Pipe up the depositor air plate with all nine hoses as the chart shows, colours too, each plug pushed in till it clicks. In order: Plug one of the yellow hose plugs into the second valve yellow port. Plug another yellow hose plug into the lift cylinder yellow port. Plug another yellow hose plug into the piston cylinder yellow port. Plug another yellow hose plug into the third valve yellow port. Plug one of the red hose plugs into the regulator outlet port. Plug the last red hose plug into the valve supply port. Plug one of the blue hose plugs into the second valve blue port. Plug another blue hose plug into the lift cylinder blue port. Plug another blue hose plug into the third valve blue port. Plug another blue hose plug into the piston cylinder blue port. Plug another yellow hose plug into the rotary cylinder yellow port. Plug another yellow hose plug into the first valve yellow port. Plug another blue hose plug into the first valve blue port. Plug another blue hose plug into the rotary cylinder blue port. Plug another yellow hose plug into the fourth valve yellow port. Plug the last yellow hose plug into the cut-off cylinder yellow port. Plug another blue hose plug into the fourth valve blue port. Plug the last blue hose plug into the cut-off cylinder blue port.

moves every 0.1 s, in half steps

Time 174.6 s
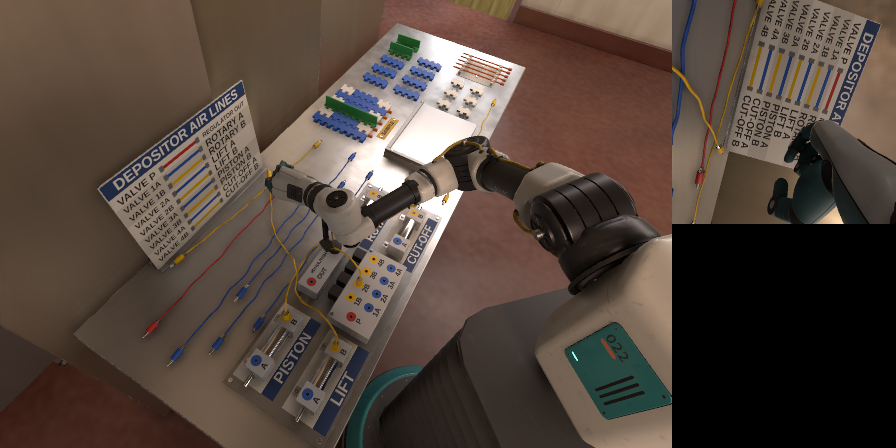C554 R482671409494542591400498494011t517528606i517565608m507543574r490540566l479539559e582638397

R448548593466486460500
R448546593459486469500
R450544593454488484500
R452546594452490499500
R457554589455494512500
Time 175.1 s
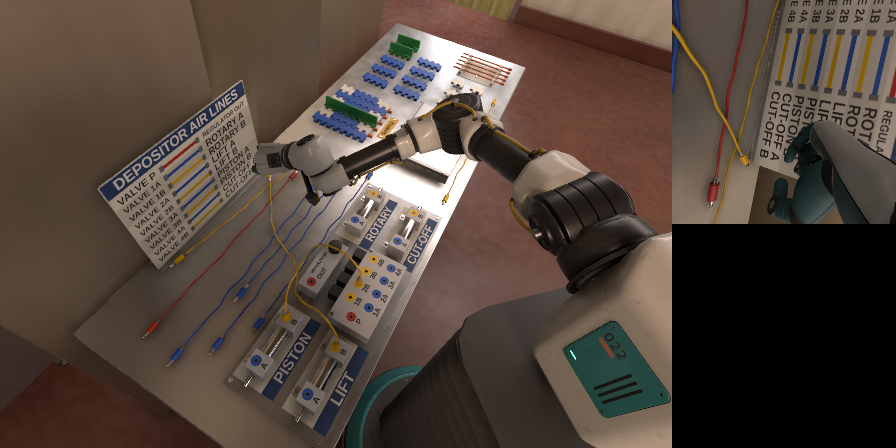C554 R470683431497569572403515482011t517528606i517565608m507543574r490540566l479539559e572622402

R464566574465496521500
R477574542479500517500
R490568513490500513500
R498544494
hold
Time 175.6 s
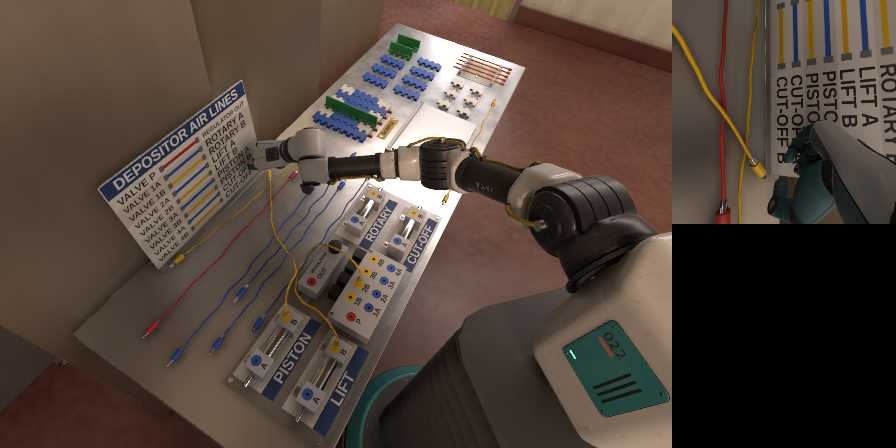C554 R464699442488580559402500480011t517528606i517565608m507543574r490540566l479539559e567640392

hold
hold
hold
R503496497
R504500498504500500500
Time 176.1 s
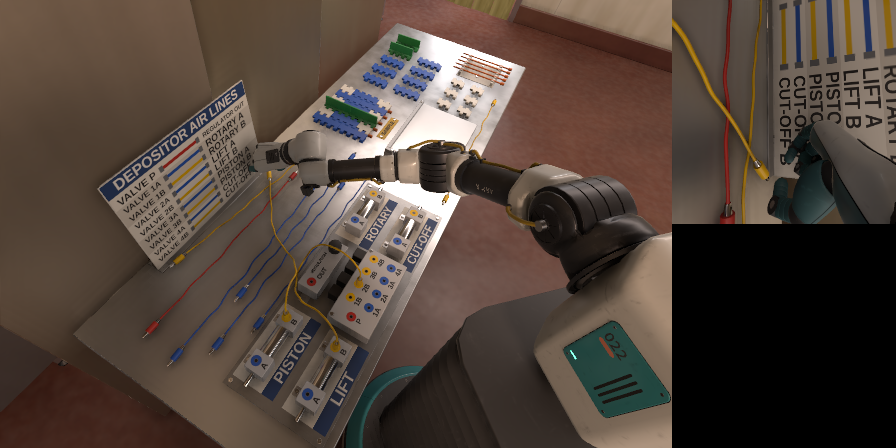C554 R464699441487580559402500479011t517528606i517565608m507543574r490540566l479539559e567640392

R502514499517502504500
R502530499530504505500
R501538497533502506500
R500540496524500505500
R500532496512500504500
